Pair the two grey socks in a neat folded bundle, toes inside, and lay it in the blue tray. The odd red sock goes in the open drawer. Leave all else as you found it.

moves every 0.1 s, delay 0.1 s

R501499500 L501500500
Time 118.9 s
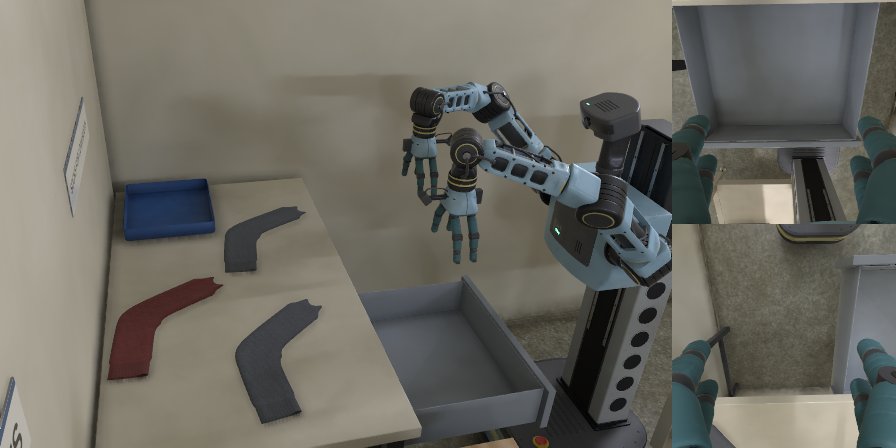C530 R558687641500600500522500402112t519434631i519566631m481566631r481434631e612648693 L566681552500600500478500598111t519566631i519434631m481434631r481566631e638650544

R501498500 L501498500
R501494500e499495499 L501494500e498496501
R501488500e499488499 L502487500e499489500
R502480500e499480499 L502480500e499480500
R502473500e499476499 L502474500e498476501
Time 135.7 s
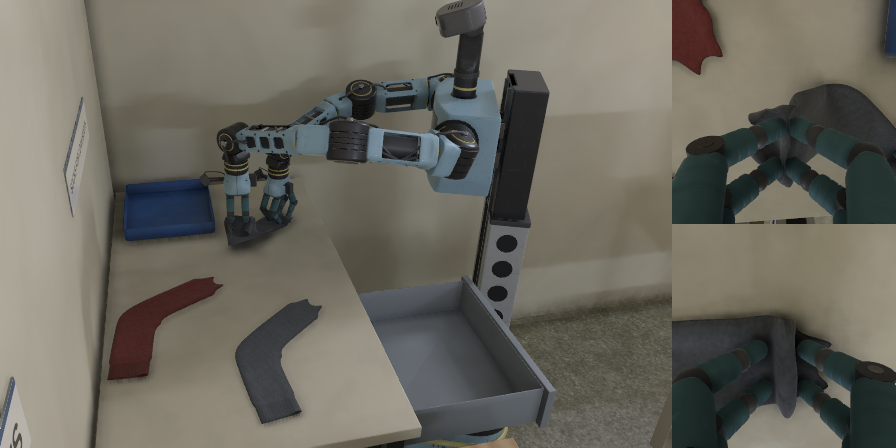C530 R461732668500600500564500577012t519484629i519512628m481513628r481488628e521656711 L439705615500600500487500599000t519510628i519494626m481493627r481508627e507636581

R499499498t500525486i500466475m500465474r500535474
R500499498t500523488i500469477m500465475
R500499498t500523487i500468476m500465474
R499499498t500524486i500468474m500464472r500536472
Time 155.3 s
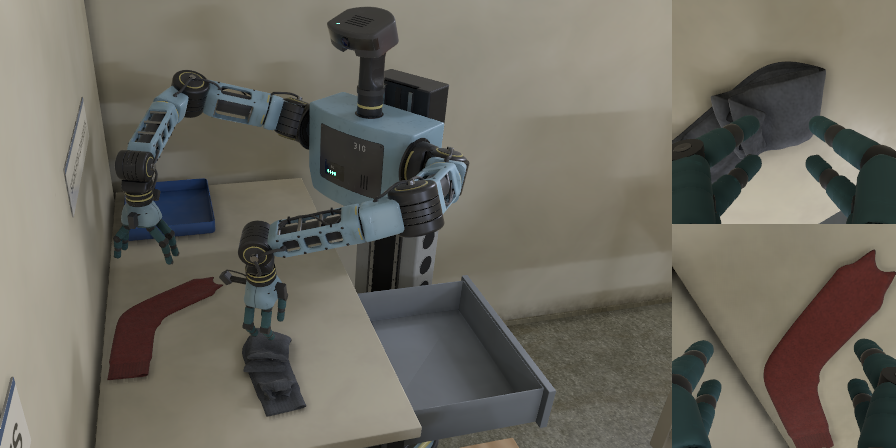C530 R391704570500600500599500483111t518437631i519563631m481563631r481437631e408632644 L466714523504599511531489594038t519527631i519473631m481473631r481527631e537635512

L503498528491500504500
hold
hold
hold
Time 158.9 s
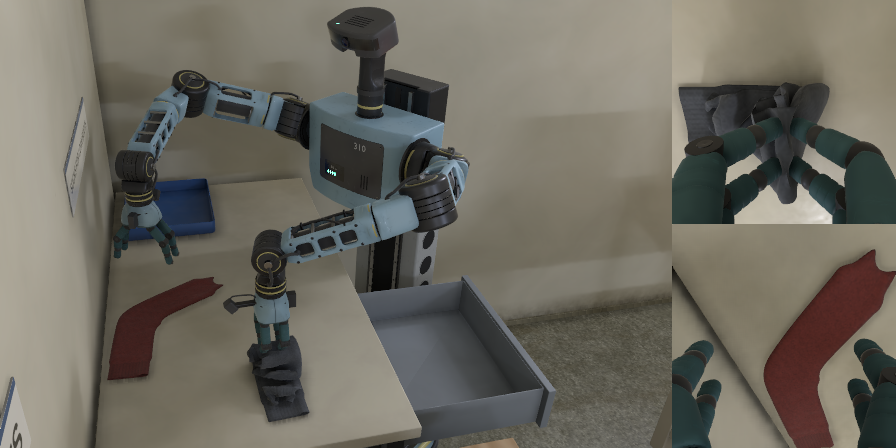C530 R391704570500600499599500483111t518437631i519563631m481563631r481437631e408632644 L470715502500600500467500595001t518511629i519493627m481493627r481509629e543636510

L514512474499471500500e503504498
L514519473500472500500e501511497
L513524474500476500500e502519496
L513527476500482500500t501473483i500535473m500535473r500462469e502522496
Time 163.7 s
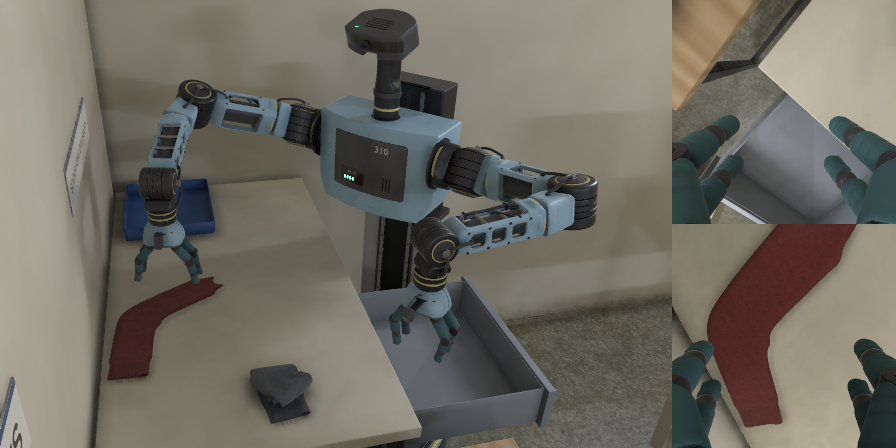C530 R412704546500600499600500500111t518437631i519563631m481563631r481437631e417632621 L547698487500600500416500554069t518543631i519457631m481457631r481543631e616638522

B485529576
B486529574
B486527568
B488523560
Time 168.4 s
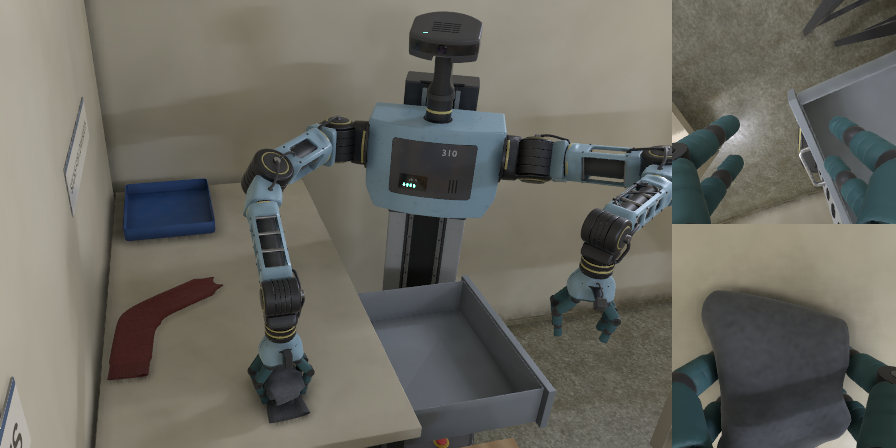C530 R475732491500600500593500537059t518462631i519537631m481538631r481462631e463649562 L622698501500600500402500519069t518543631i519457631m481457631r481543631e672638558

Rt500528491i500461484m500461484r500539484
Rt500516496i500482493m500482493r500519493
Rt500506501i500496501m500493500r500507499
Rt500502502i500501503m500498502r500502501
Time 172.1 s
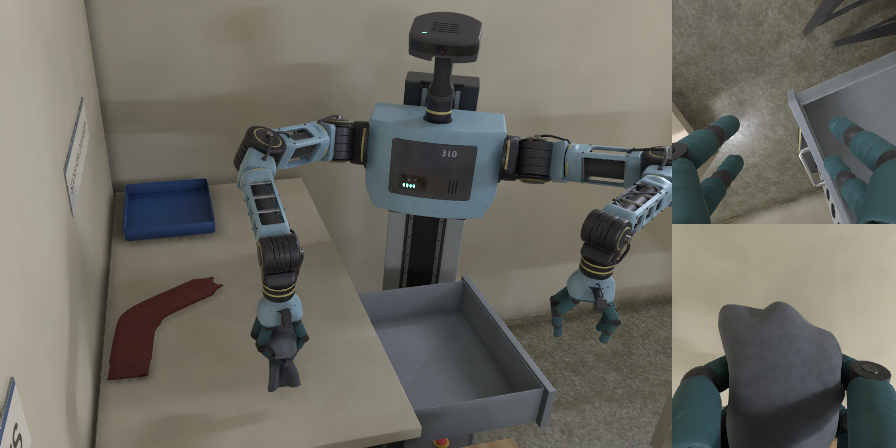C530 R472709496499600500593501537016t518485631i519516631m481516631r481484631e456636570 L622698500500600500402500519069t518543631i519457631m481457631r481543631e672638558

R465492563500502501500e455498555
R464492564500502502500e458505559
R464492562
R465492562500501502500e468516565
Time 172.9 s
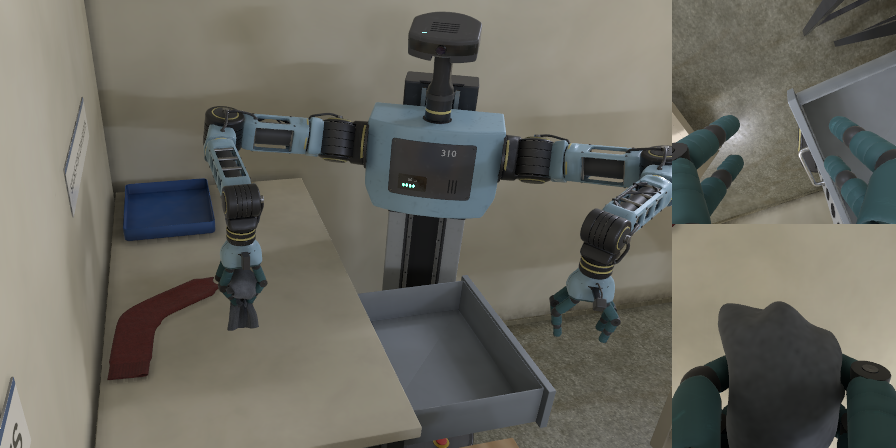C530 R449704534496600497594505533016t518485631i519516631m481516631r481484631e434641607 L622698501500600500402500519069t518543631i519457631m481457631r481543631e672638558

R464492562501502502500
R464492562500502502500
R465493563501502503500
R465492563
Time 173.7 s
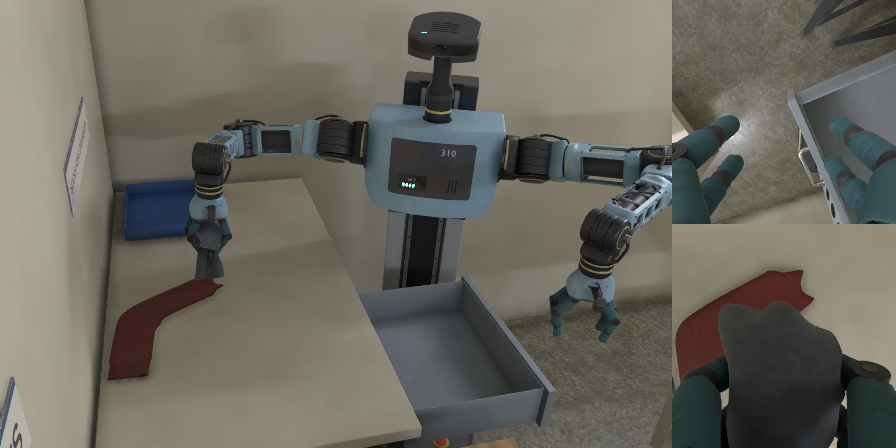C530 R426699573492600496595508530016t518485631i519516631m481516631r481484631e439663647 L622698501500600500402500519069t518543631i519457631m481457631r481543631e672638558

R464491564501502503500e527484546
R464491563500502503500e528481542
R464491563500502503500e528481537
R464490563500502503500e527486531
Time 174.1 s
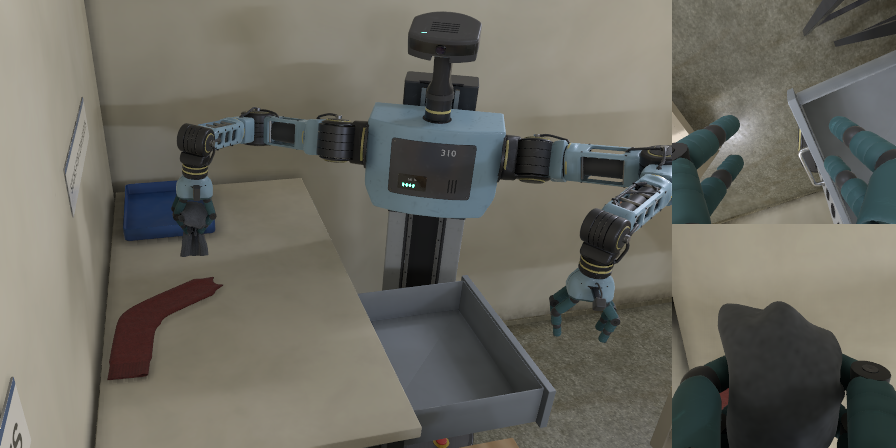C530 R414697594490599496595510528016t518485631i519516631m481516631r481484631e448661662 L622698501500600500402500519069t518543631i519457631m481457631r481543631e672638558

R464491563501502503500e523492523
R465492563501502503500
R466494562
R468500562500502501500
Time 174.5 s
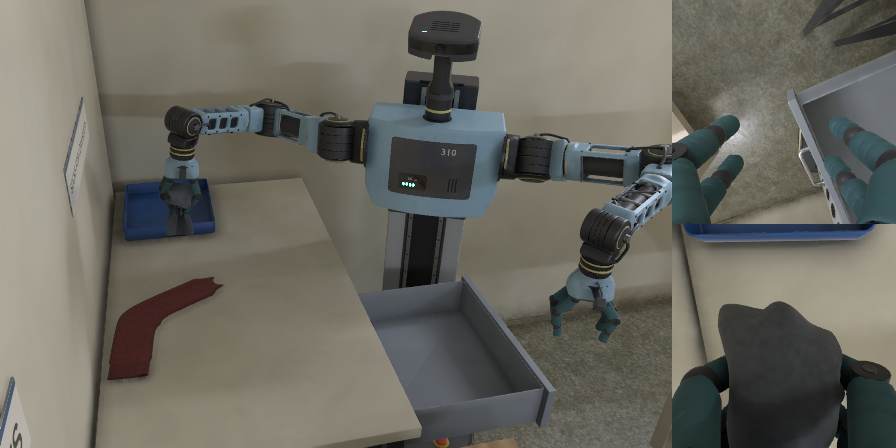C530 R402694614488599496596513526016t518485631i519516631m481516631r481484631e456657671 L622698501500600500402500519069t518543631i519457631m481457631r481543631e672637558

R471506561e513501510
R476515558501501499500e511503508
R480522555502501498500e508506505
R484528552502501496500
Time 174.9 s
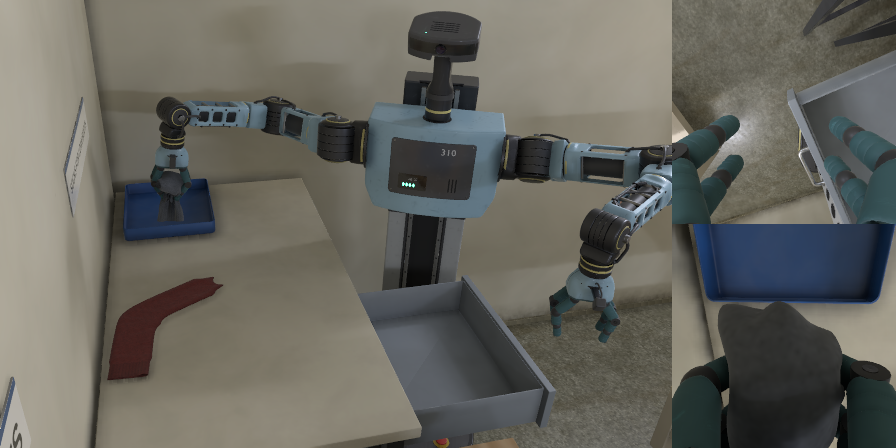C530 R392697633489599496596512525016t518485631i519516631m481516631r481484631e461657675 L622698501500600500402500519069t518543631i519457631m481457631r481543631e672638558

R487532550502500496500
R488534548502500495500
R489535547502500496500
R489535547502500495500e495507495
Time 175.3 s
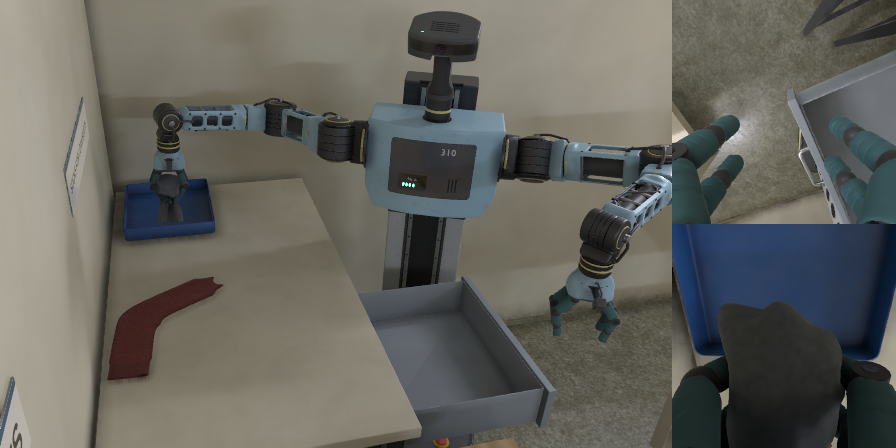C530 R387707649494600498597506525016t518485631i519516631m481516631r481484631e463659676 L622698501500600500402500519069t518543631i519457631m481457631r481543631e672638558

R489535546502500496500
R490533543502500496500
R491530540
R492527535
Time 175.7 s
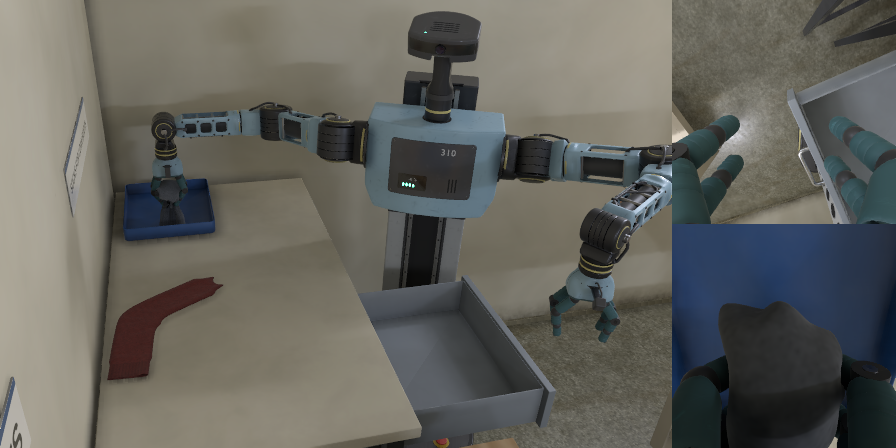C530 R384719664500600499597501525015t518485631i519516631m481516631r481484631e460661674 L621698501500600500402500519069t518543631i519457631m481457631r481543631e672638558

R493524531
R494522529501500500500
R495520526
R496514519
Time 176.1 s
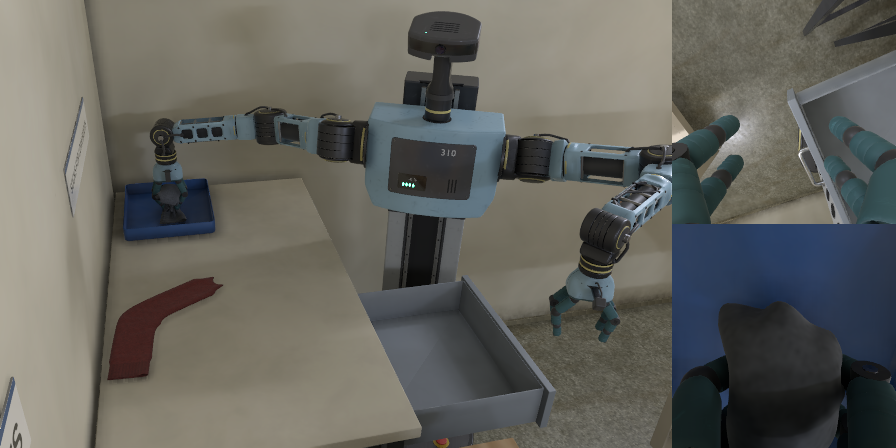C530 R381727675500600499597500525015t518485631i519516631m481516631r481484631e457663671 L622698501500600500402500519069t518543631i519457631m481457631r481543631e672638558

hold
hold
hold
hold
Rr500499500
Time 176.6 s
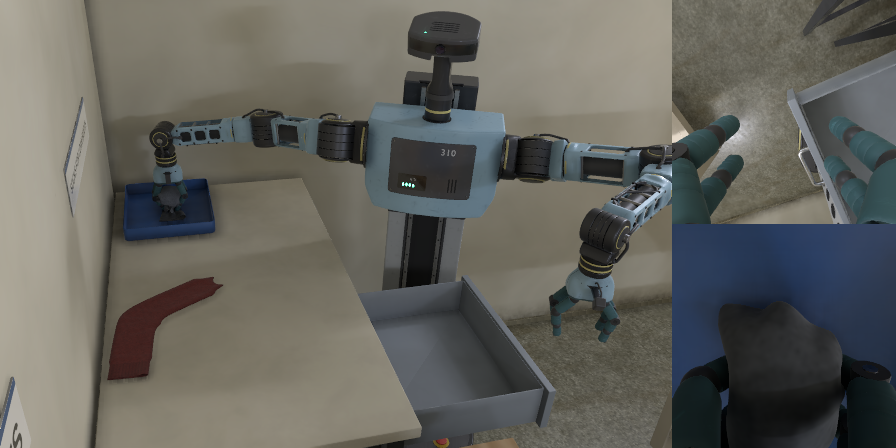C530 R380730678500600500597500525015t518485631i519516631m481516631r481484631e455664668 L622698501500600500402500519069t518543631i519457631m481457631r481543631e672638558

Rt500493501i500506501m500506501r500493501
Rt500481501i500518501m500519501r500481501
Rt500474500i500526500m500526500r500474500
Rt500479499i500522499m500522499r500478499
hold
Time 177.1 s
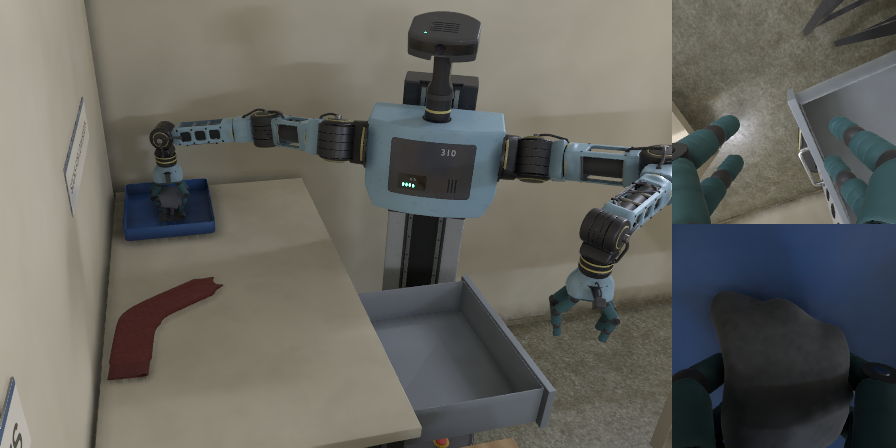C530 R380730678500600500597500525047t518468632i519530632m481531632r481469632e455664669 L621698501500600500402500519069t518543631i519457631m481457631r481543631e672638558

hold
hold
Rt500495500i500506500m500506500r500494500
Rt500491500i500509500m500509500r500491500
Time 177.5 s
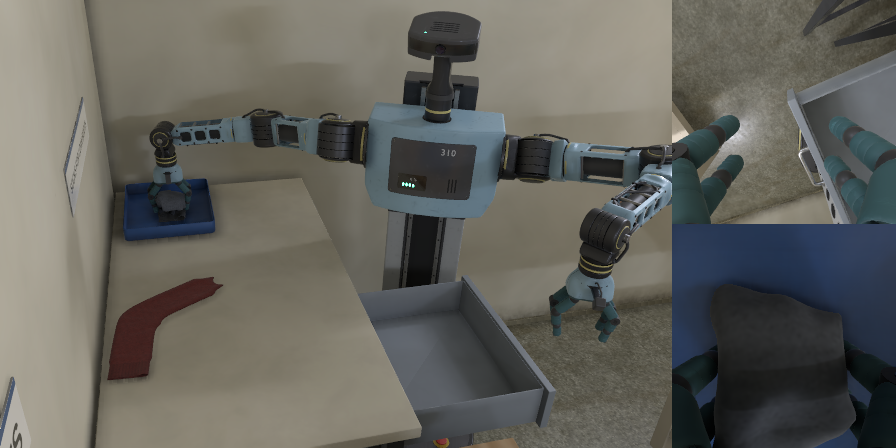C530 R380730678500600500597500525071t518456631i519544631m481544631r481456631e455664669 L621698501500600500402500519069t518543631i519457631m481457631r481543631e672638558

hold
R501498500
hold
hold
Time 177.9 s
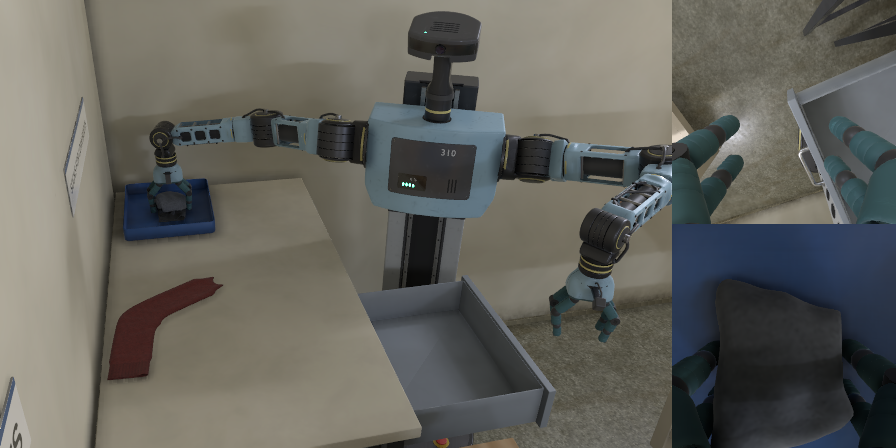C530 R380730678500600500597500525088t518448631i519551631m481552631r481448631e455664669 L621698501500600500402500519069t518543631i519457631m481457631r481543631e672638558

Rt500495500i500506500m500506500r500494500
Rt500491500i500509500m500509500r500491500
hold
hold
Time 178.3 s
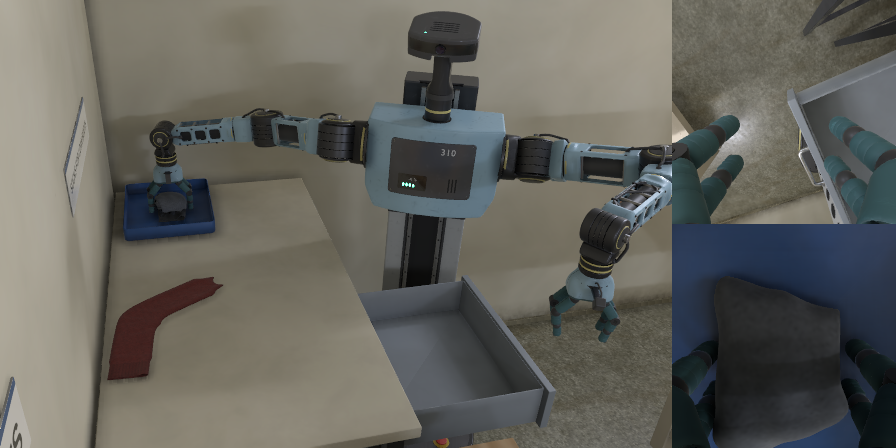C530 R380729678500600500597500525101t518441631i519558631m481558631r481442631e455664669 L622698501500600500402500519069t518543631i519457631m481457631r481543631e672638558

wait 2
R500498501t500495500i500505500m500505500r500495500
R500491501
R501482500m500504500
R501467500e502490505
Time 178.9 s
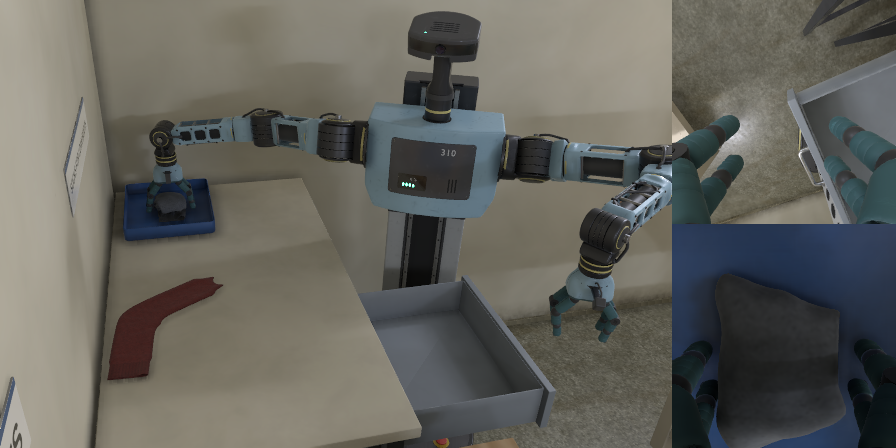C530 R380729678500600500597500525112t518435631i519564631m481564631r481435631e455663669 L621698501500600500402500519069t518543631i519457631m481457631r481543631e672638558

R501455498t500502501i500498501m500499501r500501501
R502450487500499500500t500506502i500492503m500492503r500508503
R504453474500497500500t500505500i500496500m500495500r500505500
R506468456500495500500m500497499
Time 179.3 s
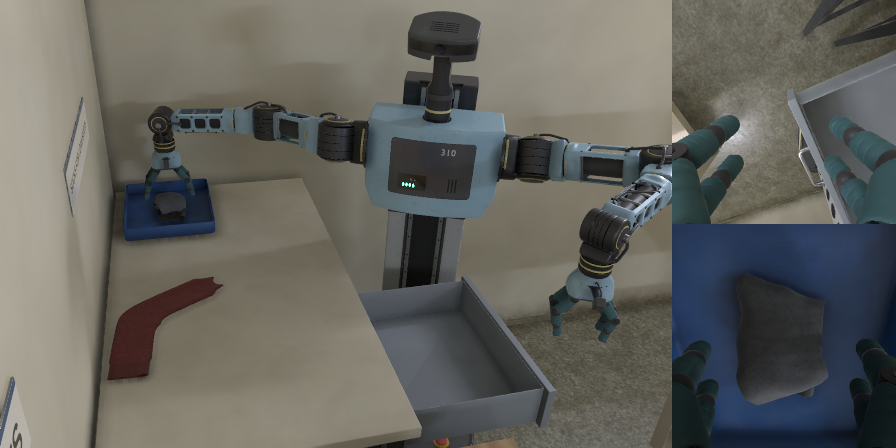C530 R380716677500600500597500525112t518436632i519563632m481564632r481436632e456659671 L621698501500600500402501519069t518543631i519457631m481457631r481543631e672638558

R507483443500493500500t500502499i500498499m500499498r500501498e504498503
R508496434499492499500t500503499i500497499m500497499r500502499e498504498
R508501431499492499500t500505501i500493502m500493502r500507502e496507495
R508503430499492499500t500518503i500473503m500473503r500527503
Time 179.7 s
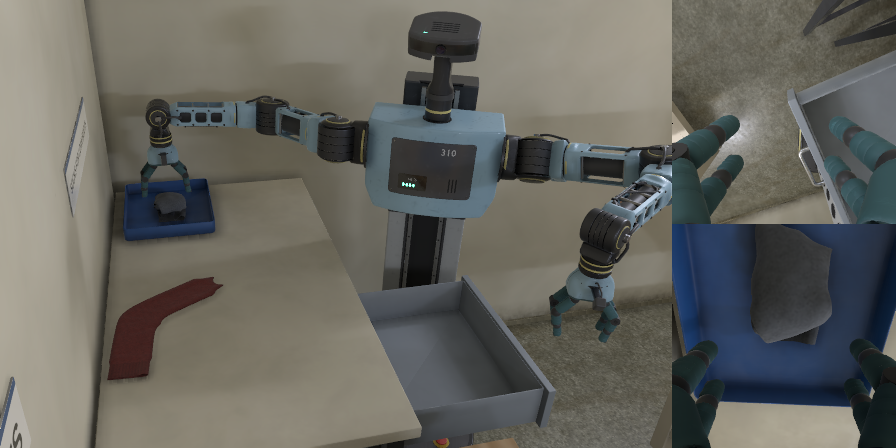C530 R382708661500600501595500531103t518441631i519559631m481560631r481440631e457656672 L622698501500600500402500519069t518543631i519457631m481457631r481543631e672638558

R509504429499492500500t500505500i500496500m500496500r500504500
R509504429499492500500r500498498
R509504429499492500500t500498498i500505497m500505497r500495497e482503482
R508504429499492500500t500502499
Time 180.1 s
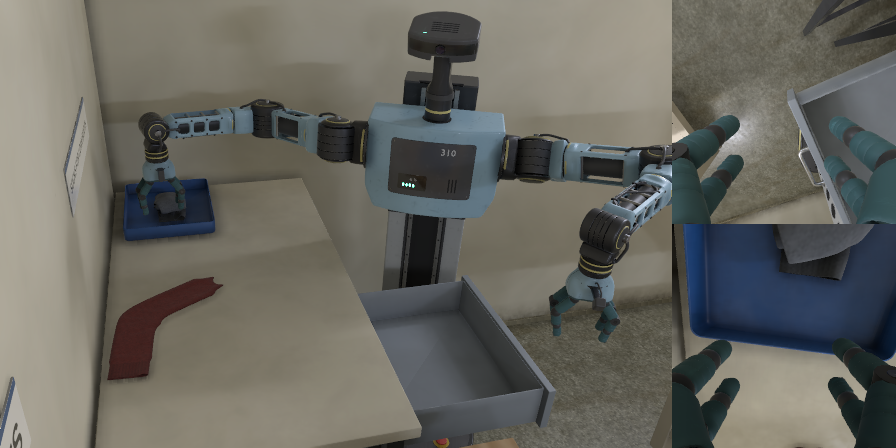C530 R384710637500600501592500540084t518449632i519549633m481549633r481450633e454657669 L621698501500600500402501519069t518543631i519457631m481457631r481543631e672638558

R508504430499492500500t500504500i500498499m500498499r500503499
R508504430499491500500t500505500i500496500m500496500r500504500
R509504430499491500500t500505500i500495500m500495500r500505500e477498469
R509503431499492500500t500505500i500495500m500495500r500505500e477498466
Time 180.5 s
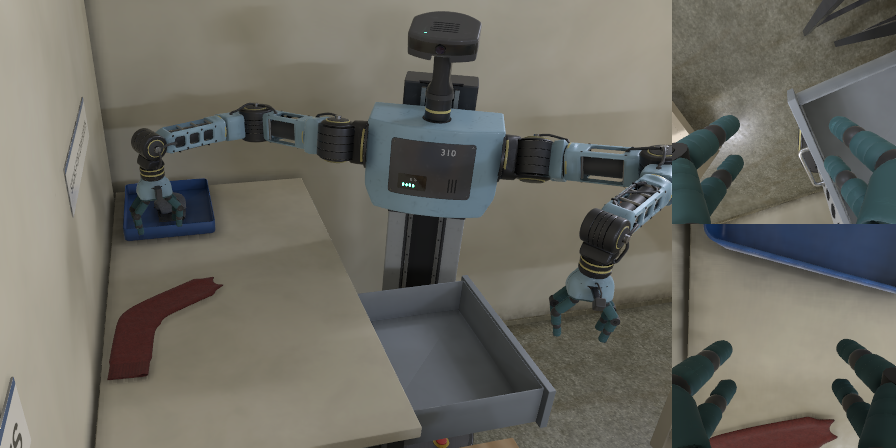C530 R387711614500600501588500548080t518452631i519549631m481549631r481451631e447657661 L621698501500600500402501519069t518543631i519457631m481457631r481543631e672638558

R509503431499492500500t500505500i500495500m500495500r500505500e477496462
R508503431499492500500t500505500i500495500m500495500r500505500e478494458
R508503431499492500500t500505500i500490500m500490500r500510500e479492454
R508503431499492500500t500505500i500495500m500495500r500505500
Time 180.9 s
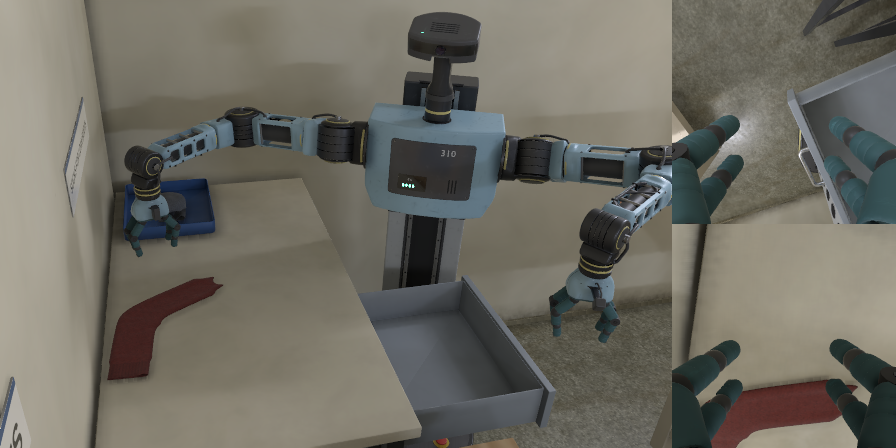C530 R390713591500600501583500556068t518459631i519543631m481543631r481457631e439656649 L621698501500600500402500519069t518543631i519457631m481457631r481543631e672638558

R509503431499492500500t500505500i500495500m500495500r500509500
R509503431500491500500t500505500i500495500m500495500r500505500
R509503435499492500500t500505500m500495500r500505500
R506502453t500504500i500495500m500495500r500504500
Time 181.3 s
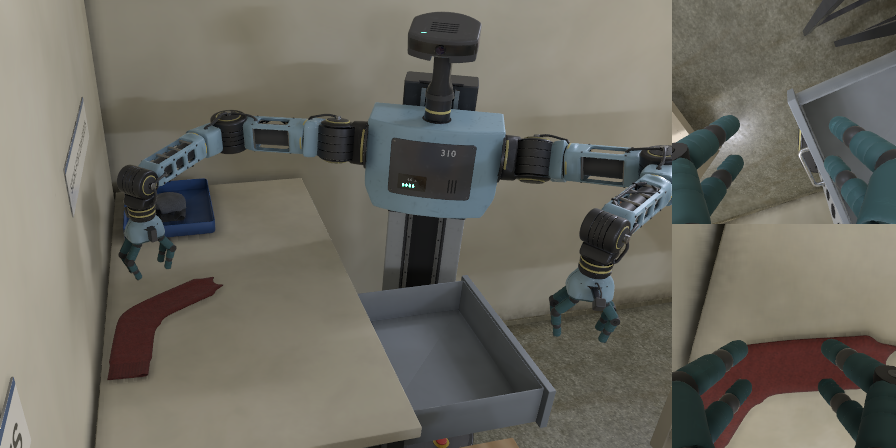C530 R392714568501600501577499564056t518465631i519536631m481536631r481465631e434652631 L621698501500600500402500519069t518543631i519457631m481457631r481543631e672638558

R504500475499497501500t500508499i500487498m500487498r500513498
Rt500516496i500476494m500476494r500525493
Rt500499500i500501500m500501500r500499500
Ri500508501
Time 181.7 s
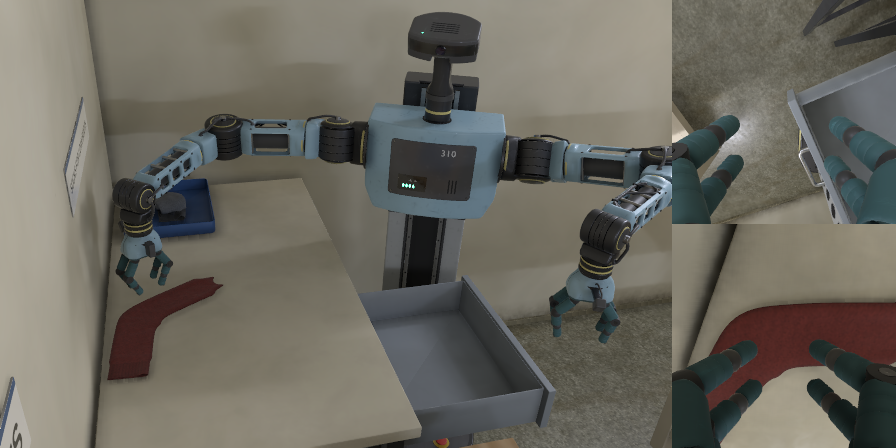C530 R394715555500600500574500568033t518475630i519523630m481523630r481478629e433651621 L622698500500600500402500519069t518543631i519457631m481457631r481543631e672638558

hold
Rm500506501
R501500501
R501513502
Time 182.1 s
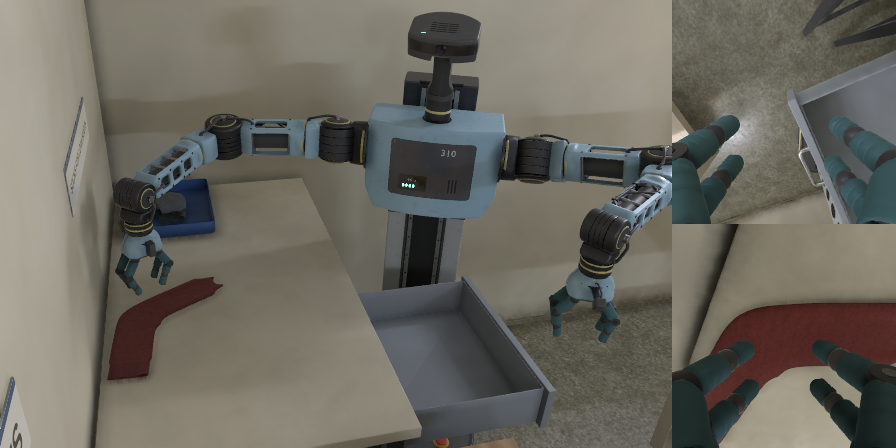C530 R394715555500600500573500568046t518469631i519530631m481531631r481470631e433651621 L622698500500600500402500519069t518543631i519457631m481457631r481543631e672638558

R500531504
R500543504
R500545503500501500500t500502500i500498500m500498500r500502500
R501535503t500504499i500494499m500494499r500506499
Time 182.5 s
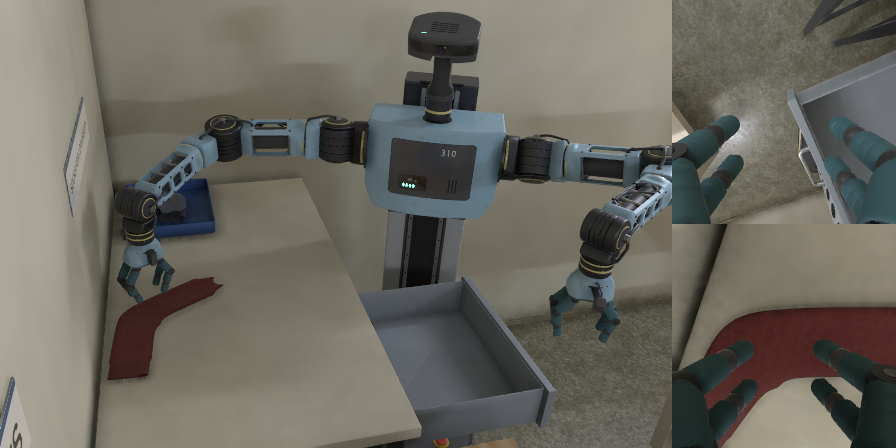C530 R394722556500600500573500568046t518469631i519531631m481531631r481469631e433652620 L622698501500600500402500519069t518543631i519457631m481457631r481543631e672638558

R501524502t500501500i500499500m500499500r500501500
R501512502t500505499i500492499m500492499r500508499
Rt500500501i500501501m500501501r500499501
Rr500498501
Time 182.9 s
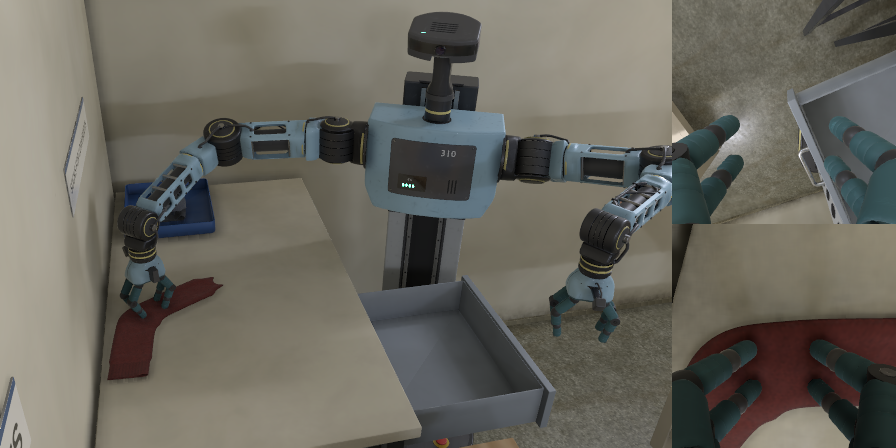C530 R394732556500600500574500567040t518472630i519527630m481528631r481473630e433653618 L622698501500600500402500519069t518543631i519457631m481457631r481543631e672638558

Rt500501501i500500501m500499501r500500501
Rt500506499i500492499m500492499r500508499
Rt500514496i500479494m500479493r500521493
Rt500520493i500471488m500470488r500529488
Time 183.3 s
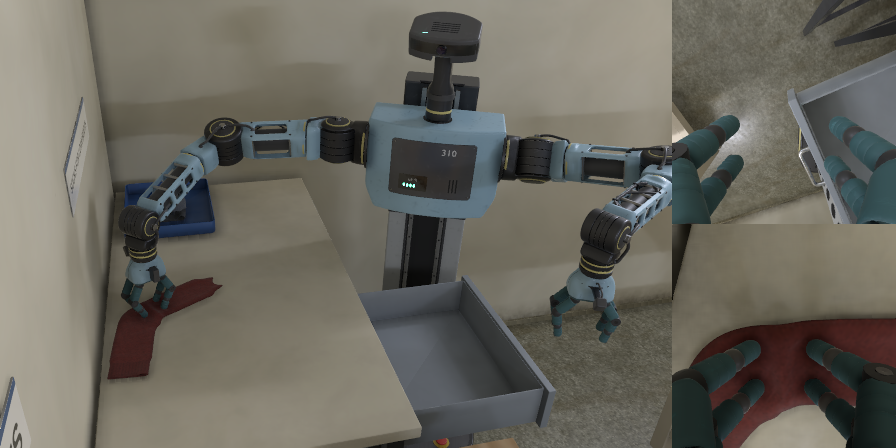C530 R394732556500600500574500567031t518476631i519523630m481523631r481477630e433653618 L622698501500600500402500519069t518543631i519457631m481457631r481543631e672638558

Rt500512496i500481493m500481493r500519493
R501500501t500504501i500495500m500495500r500505500
Rt500500502i500501503m500497501r500503501
Rt500497502i500505503m500501502r500499502
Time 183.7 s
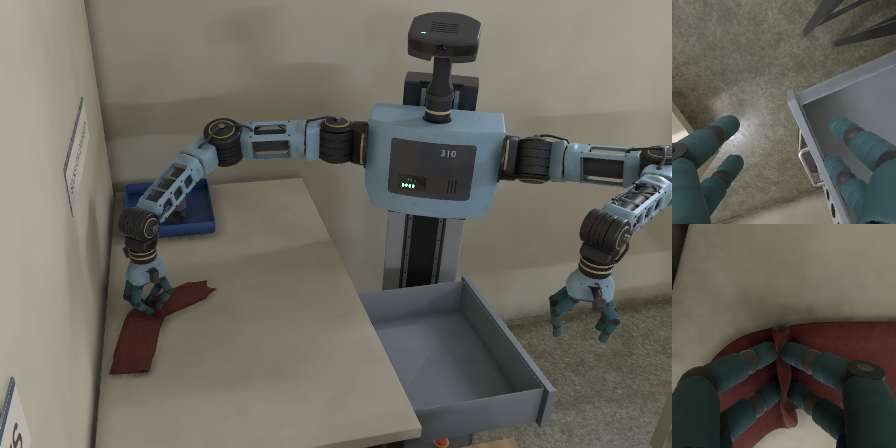C530 R394733556500600500574500567002t518488628i519506626m481509627r481491627e433654618 L622698501500600500402500519069t518543631i519457631m481457631r481543631e672638558

R501500501t500493503i500511504m500508503r500492503
Rt500490503i500514504m500512503r500488503
Rt500491503i500513504m500512503r500487503
Rt500492502i500511502m500511502r500489502
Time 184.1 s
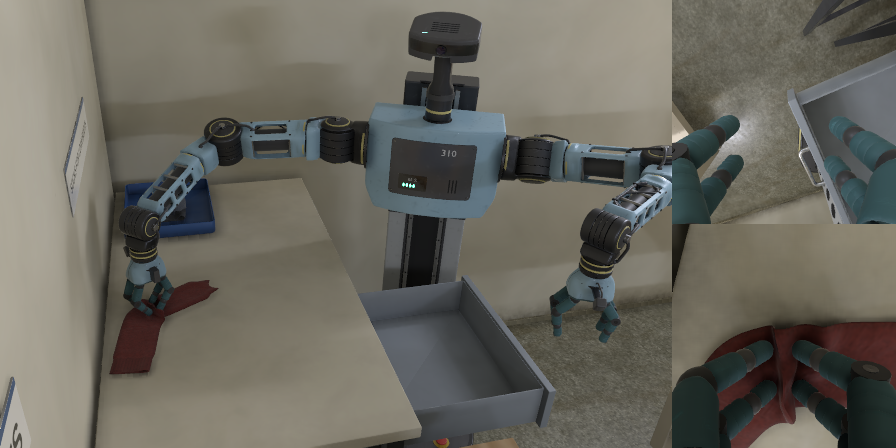C530 R394732556500600500574500567017t518482630i519516630m481516630r481484630e433653618 L622698501500600500402500519069t518543631i519457631m481457631r481543631e672638558

Rt500494501i500509502m500509502r500492502
Ri500508501r500494501
Rt500501500i500501500m500500501r500500501
R500503502t500515495i500479492m500479492r500521492
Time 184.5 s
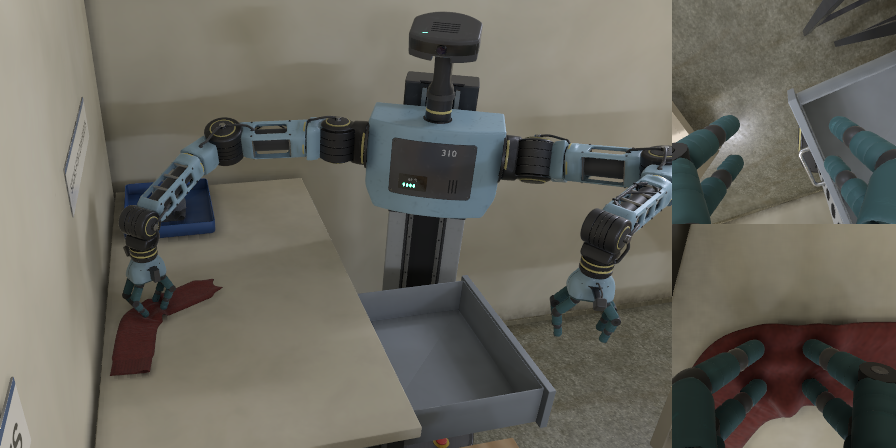C530 R394732556500600500574500567031t518477631i519523631m481523631r481477631e433653618 L622698501500600500402500519069t518543631i519457631m481457631r481543631e672638558

Rt500527488i500461480m500462480r500538480
Rt500531483i500456470m500456470r500544470
Rt500519490i500472482m500470481r500529481
Rt500518491i500473484m500472482r500528483
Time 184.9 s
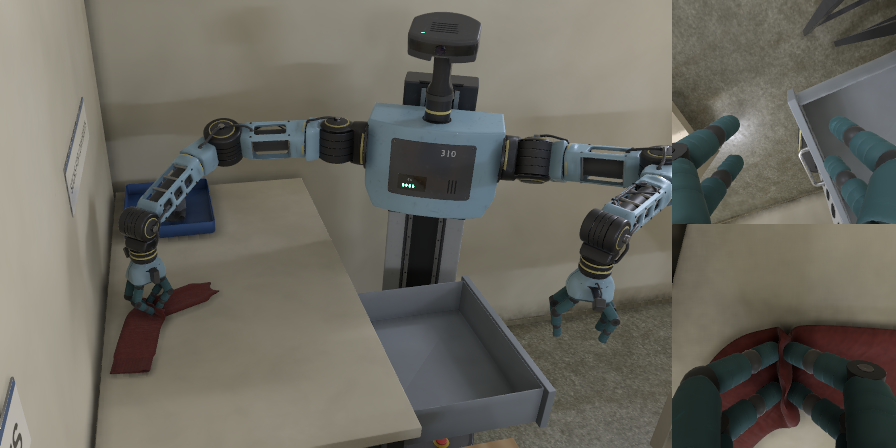C530 R394733557500600500574500567000t518490627i519507626m481509627r481492626e433654618 L621698500500600500402500519069t518543631i519457631m481457631r481543631e672638558

Rt500519491i500473483m500471482r500528482
R501500501t500523487i500469477m500467476r500533476
Rt500525485i500467474m500465473r500535473
hold
R501500502m500464472
hold
R502499502
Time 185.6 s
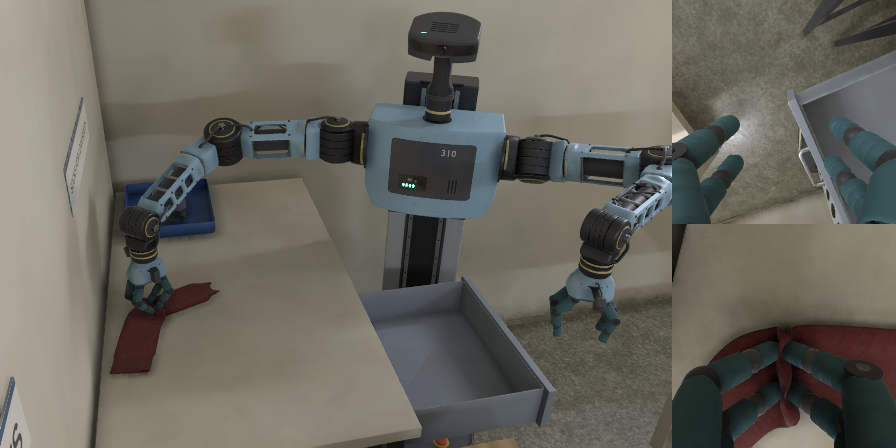C530 R394733557500600500574500567000t518490628i519506627m481508627r481491627e433653619 L622698501500600500402500519069t518543631i519457631m481457631r481543631e672638558

R502495501
R504484501
R507471500
R510455500
